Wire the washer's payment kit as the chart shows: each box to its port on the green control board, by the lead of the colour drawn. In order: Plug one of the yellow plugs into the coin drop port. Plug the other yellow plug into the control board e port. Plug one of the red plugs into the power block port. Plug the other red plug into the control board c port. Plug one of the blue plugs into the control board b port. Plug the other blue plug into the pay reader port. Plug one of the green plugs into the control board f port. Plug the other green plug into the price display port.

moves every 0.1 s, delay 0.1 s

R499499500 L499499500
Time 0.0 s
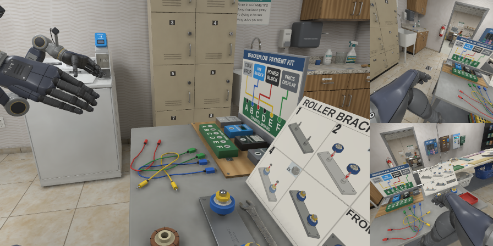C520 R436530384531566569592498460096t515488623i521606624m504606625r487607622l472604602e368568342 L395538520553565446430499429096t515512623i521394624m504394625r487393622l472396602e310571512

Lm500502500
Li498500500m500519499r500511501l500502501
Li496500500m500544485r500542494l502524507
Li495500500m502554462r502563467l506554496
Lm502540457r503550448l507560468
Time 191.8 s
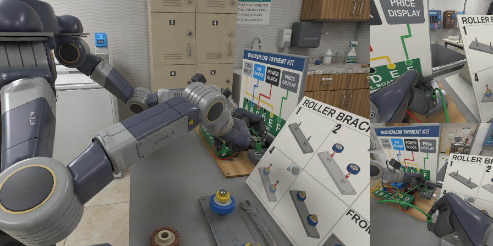C520 R527568400484582555596500528005t507532624i516559625m506545563r490543556l478542551e452548314 L563584434518582445402514488006t512468624i516440626m507455563r490457556l478458551e455562487

L500500499503497503500
L500501499502497502500
L499502500502498502500
L499503501e503496502
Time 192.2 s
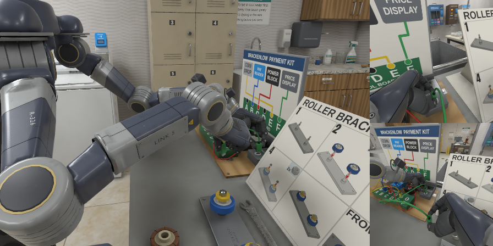C520 R527568400484582555596500528005t507532624i516559625m506545563r490543556l478542551e452548314 L564585434517584449402511485006t512468624i516440626m507455563r490457556l478458551e457560486

L499503501e502497502
L498505501t503486496i502513496
L498506501t503484495i502515495
Lt503482495i503518494
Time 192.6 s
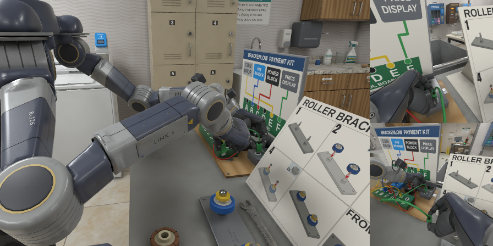C520 R527568400484582555596500528005t507532624i516559625m506545563r490543556l478542551e452548314 L564585434517585450402511484006t513468624i516439626m507455563r490457556l478458551e457559487

Lt502480494i503520493
Lt503478493i504522492
Lt502477492i504525490
Li503526489
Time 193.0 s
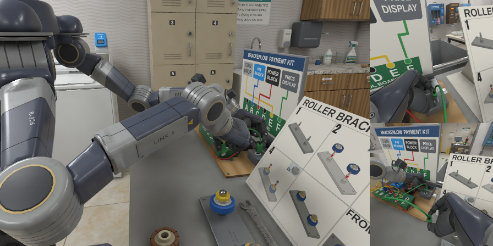C520 R527568400484582555596500528005t507532624i516559625m506545563r490543556l478542551e452548314 L564585434517585450402511484005t515466624i518439627m507455563r490457556l478458551e457559487

hold
L498503501
L498500501
L499497501
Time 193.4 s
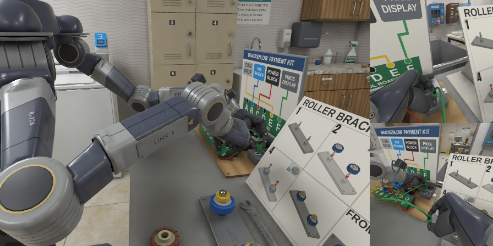C520 R527568400484582555596500528005t507532624i516559625m506545563r490543556l478542551e452548314 L563585434517585450402510484004t513466624i520439626m507455563r490457556l478458551e457559487

L499494501t505478491
L498494501t508481493i499521491
L498496501t509487496i498514495
Lt509489497i499511496
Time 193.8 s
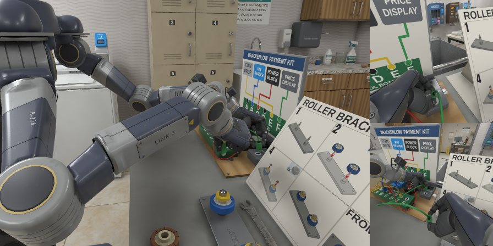C520 R527568400484582555596500528005t507532624i516559625m506545563r490543556l478542551e452548314 L564583434517585450402510484005t510467624i516440626m507455563r490457556l478458551e458559487

Li501510497
Lt503487496
Lt501487497i502511497
hold
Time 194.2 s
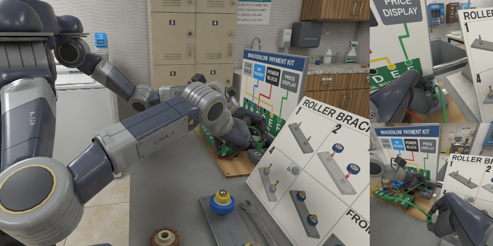C520 R527568400484582555596500528005t507532624i516559625m506545563r490543556l478542551e452548314 L564584434517585450402510484006t516468624i515439626m507455563r490457556l478458551e458559487

hold
hold
L499499500499499501500t500488496i502513496
hold
